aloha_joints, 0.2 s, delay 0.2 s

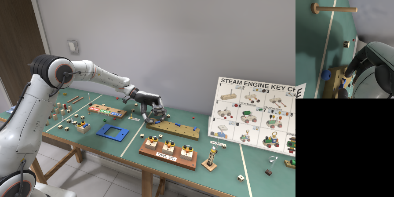R joints 13 34 87 -92 87 25, 574 -358 28, -64 -50 -59, 61 -79 0, 17, tips 24 40 154, 24 93 157, 9 62 101, -15 60 88, -31 58 78. Torso joints 364. Camera -124 -455 530, 87 19 -45, 23 -97 2
[0.224, 0.585, 1.522, -1.613, 1.522, 0.430, 0.12, 0.024, 0.040, 0.154, 0.024, 0.093, 0.157, 0.009, 0.062, 0.101, -0.015, 0.060, 0.088, -0.031, 0.058, 0.078, 0.364]

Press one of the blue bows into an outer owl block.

[0.257, 0.511, 1.541, -1.493, 1.428, 0.458, 0.12, 0.024, 0.040, 0.154, 0.024, 0.094, 0.157, 0.008, 0.062, 0.105, -0.015, 0.059, 0.091, -0.030, 0.057, 0.081, 0.364]
